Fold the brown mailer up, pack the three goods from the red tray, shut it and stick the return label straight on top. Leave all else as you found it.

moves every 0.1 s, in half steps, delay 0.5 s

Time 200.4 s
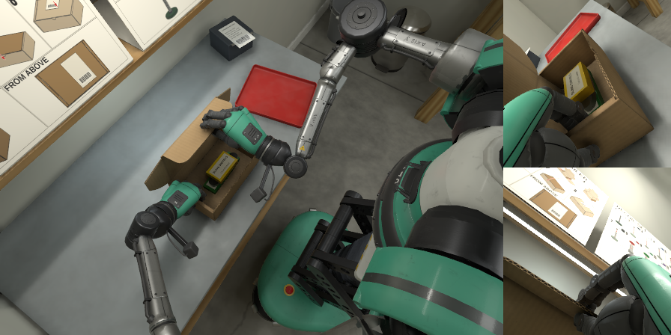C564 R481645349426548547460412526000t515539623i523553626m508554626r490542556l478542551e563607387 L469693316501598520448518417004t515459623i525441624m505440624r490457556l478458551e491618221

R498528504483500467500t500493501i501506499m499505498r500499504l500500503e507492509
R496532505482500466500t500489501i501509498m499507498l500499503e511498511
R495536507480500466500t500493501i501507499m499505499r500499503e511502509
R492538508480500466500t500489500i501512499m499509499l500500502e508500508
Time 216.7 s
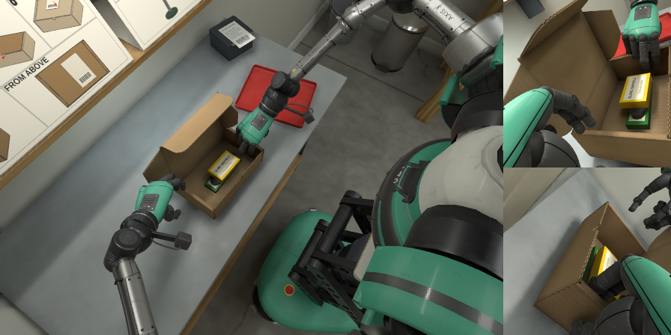C564 R505693362475597497445483418003t515531624i525549625m505550624r490544556l478541552e583591403 L462674311519595526503526404045t515483624i524423626m506423625r490460566l479461559e494610209

L477496493500468480500
L477496493501466481500
L479496493501466483500
L477496493501468483500
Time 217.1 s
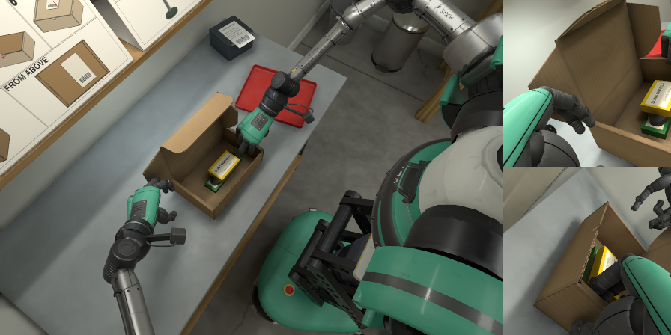C564 R505693362475597497445483418003t515531624i525549625m505550624r490544556l478541552e583591403 L458673310525591533530525408045t515483624i524423626m506423625r490460566l479461559e495609206

L477496493501468481500
L477498493500468480500
L478496495499468482500
L477496497499466482500
